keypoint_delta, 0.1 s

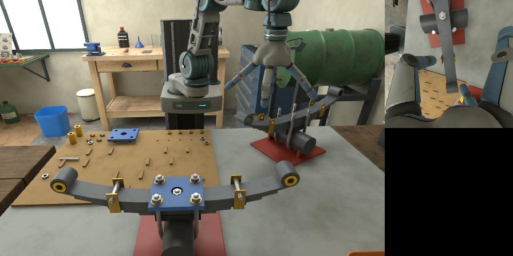R 222 250 678, 0 100 0, -40 0 -92, 85, tips 0 -51 158, 124 0 138, 0 53 158, -124 0 138. Base. Camera 487, -1 46 89, 100 2 0

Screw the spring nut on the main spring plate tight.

R514503508460500487539500512t500513500i500500500m500488500r500500500 B500500500
